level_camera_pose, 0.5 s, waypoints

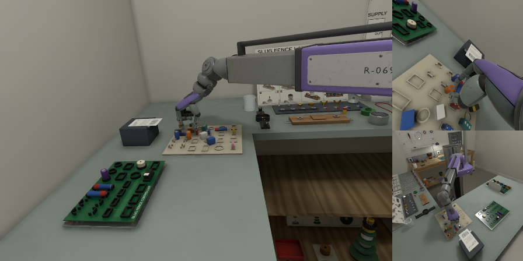R -63 319 829, 0 100 0, -99 0 14, 11, tips 15 27 122, 15 68 123, 6 37 87, -9 31 78, -18 32 71. Base. Camera 376, -4 38 93, 99 10 0
R484580457500600500401500514011t500500500i500500500m500500500r500500500l500500500 B500500500

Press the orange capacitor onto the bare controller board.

R484582457500600500401500514011r500500499l501501500
